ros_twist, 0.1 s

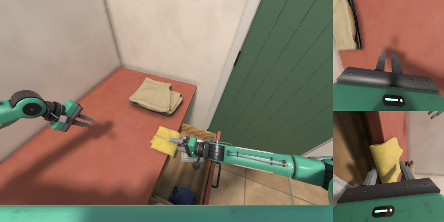R 464 -37 818, 36 88 -32, 12 30 95, 59. L 485 339 973, 31 -39 -87, -68 55 -49, 17. Base. Head 0 48. Camera 133 1 1444, 67 0 -75, 0 -100 0

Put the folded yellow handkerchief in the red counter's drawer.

right_twist: {linear: {x: -0.005, y: -0.014, z: 0.022}, angular: {x: 0.01, y: 0.03, z: 0.00}}
right_gripper: {position: 0.055}
left_twist: {linear: {x: 0.000, y: 0.000, z: 0.000}, angular: {x: 0.00, y: 0.00, z: 0.00}}
left_gripper: {position: 0.017}
cmd_vel: {linear: {x: 0.000, y: 0.000}, angular: {z: 0.00}}
head: {pan: 0.00, tilt: 0.00}
